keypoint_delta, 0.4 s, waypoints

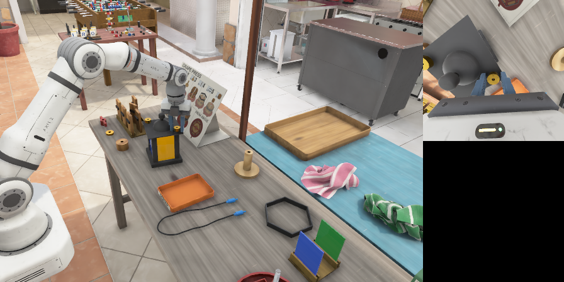R -115 640 1070, 1 100 -1, 100 -1 -9, 32. Camera 810, 2 55 84, 100 -4 0

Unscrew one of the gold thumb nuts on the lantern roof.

R500501500531499497468499504
